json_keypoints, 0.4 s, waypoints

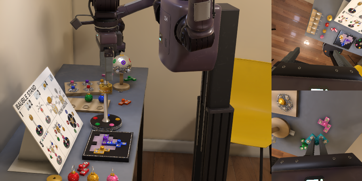R 214 -693 92, 0 -1 -100, 25 -97 1, 14. L 433 462 456, 0 0 -100, 0 -100 0, 110. Base. Camera 604 1719 899, -19 -91 -37, -98 20 2
{"right": {"points": [213.8, -691.2, 211.8, 209.7, -676.1, 91.6, 218.3, -709.3, 92.0]}, "left": {"points": [433.4, 462.4, 575.7, 433.2, 397.4, 455.7, 433.2, 527.4, 455.7]}, "base": [0.0, 0.0, 0.000]}

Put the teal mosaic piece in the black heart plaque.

{"right": {"points": [323.0, -590.6, 232.1, 319.4, -581.2, 112.1, 326.2, -600.5, 112.1]}, "left": {"points": [433.6, 461.6, 576.0, 433.3, 396.5, 456.1, 433.3, 526.5, 456.0]}, "base": [0.0, 0.0, -0.001]}
